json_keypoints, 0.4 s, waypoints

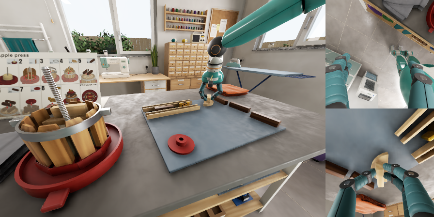R 411 -604 875, 9 -27 -96, 91 42 -3, 12, tips 0 -15 145, 12 15 146, -12 15 146. L 276 391 1180, 0 0 -100, 0 -100 0, 126, tips 0 75 145, 12 -74 147, -12 -74 147. Base. Head -42 26. Camera 176 -62 1071, 67 -61 -44, -67 -74 0
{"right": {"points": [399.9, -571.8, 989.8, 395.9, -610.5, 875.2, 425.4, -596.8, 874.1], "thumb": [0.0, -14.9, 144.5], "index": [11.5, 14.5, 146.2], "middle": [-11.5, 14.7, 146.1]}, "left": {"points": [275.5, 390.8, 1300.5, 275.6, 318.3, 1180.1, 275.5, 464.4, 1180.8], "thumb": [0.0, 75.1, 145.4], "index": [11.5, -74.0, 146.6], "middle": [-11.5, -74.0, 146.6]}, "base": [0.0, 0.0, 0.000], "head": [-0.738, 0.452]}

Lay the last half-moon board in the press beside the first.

{"right": {"points": [402.6, -558.6, 1085.9, 403.1, -594.8, 971.0, 421.6, -587.1, 970.5], "thumb": [0.0, 1.5, 137.1], "index": [11.5, -0.3, 140.5], "middle": [-11.5, 1.0, 141.0]}, "left": {"points": [275.2, 391.1, 1300.8, 275.4, 318.6, 1180.5, 275.3, 464.7, 1181.1]}, "base": [0.0, 0.1, 0.000], "head": [-0.737, 0.452]}
